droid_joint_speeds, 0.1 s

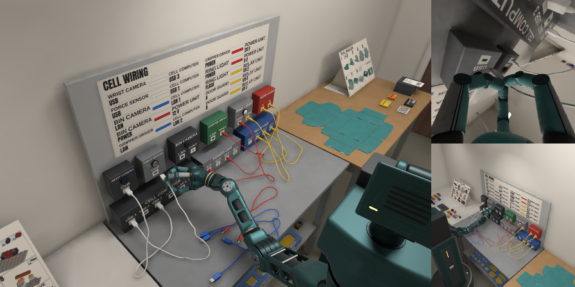R joints 110 45 66 64 -36 -147, 45 -690 176, 79 -61 4, 61 79 -4, 0, tips 0 -7 132, 8 5 140, -8 5 140. Torso joints 484. Base. Camera 512 5 976, -58 -54 -61, -69 72 1

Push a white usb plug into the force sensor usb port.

[-0.01, 0.02, -0.05, 0.02, 0.02, -0.03, 0.96, 0.000, 0.000, 0.000, 0.000, 0.000, 0.000, 0.000, 0.000, 0.000, 0.000, 0.000, 0.000, 0.00]
